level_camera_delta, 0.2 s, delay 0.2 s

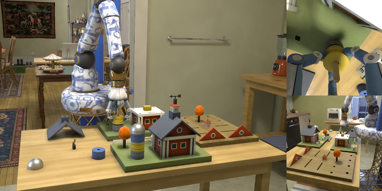R -113 419 1457, 0 100 -1, 30 -1 -96, 42, tips 0 -26 145, 28 13 146, -28 10 146. Base. Camera 488, 0 21 98, 100 -2 0

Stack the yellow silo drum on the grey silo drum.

R500506499500500500485t500526487i456482470m545486470 B500500500
